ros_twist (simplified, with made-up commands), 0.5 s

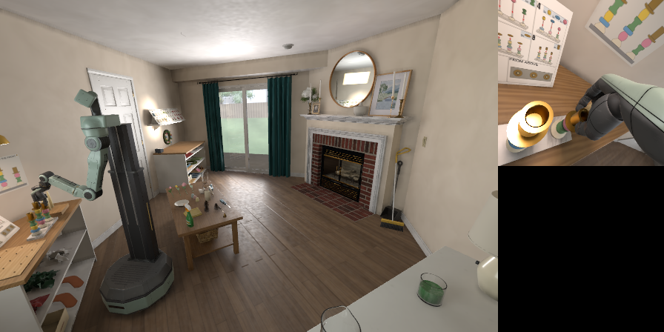R 151 -569 167, -1 -1 -100, -7 -100 1, 11, tips 10 33 148, 25 73 150, 9 53 84, -14 50 74. Base. Camera 1354 1291 853, -95 -16 -29, -15 99 -4

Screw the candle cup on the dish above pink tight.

twist: {linear: {x: 0.000, y: 0.000, z: 0.000}, angular: {x: 0.00, y: 0.00, z: 0.00}}
gripper: {position: 0.020}
thumb: {thumb_x: -0.007, thumb_y: -0.044, thumb_z: 0.008}
index: {index_x: -0.006, index_y: 0.044, index_z: 0.010}
middle: {middle_x: 0.000, middle_y: 0.000, middle_z: 0.000}
ring: {ring_x: 0.000, ring_y: 0.000, ring_z: 0.000}
cmd_vel: {linear: {x: 0.000, y: 0.000}, angular: {z: -0.002}}
